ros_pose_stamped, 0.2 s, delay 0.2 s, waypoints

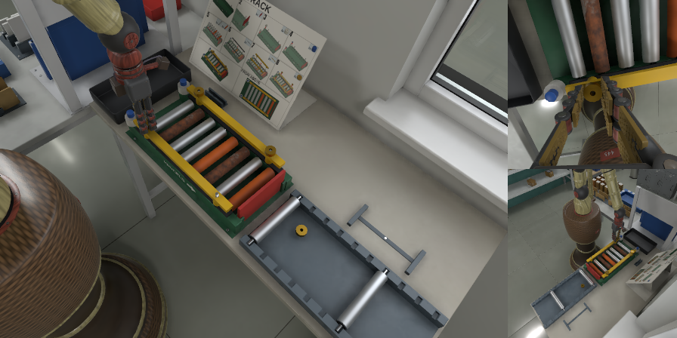R 449 -43 917, 0 0 -100, -34 -94 0, 27. Camera 58 -618 1694, 48 27 -84, 57 -82 6
pose: {position: {x: 0.4491, y: -0.0433, z: 0.9171}, orientation: {x: 0.985, y: -0.172, z: -0.002, w: 0.001}}
gripper: {position: 0.0272}

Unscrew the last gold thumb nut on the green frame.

pose: {position: {x: 0.4486, y: -0.0440, z: 0.9197}, orientation: {x: 0.972, y: -0.235, z: -0.003, w: 0.002}}
gripper: {position: 0.0354}
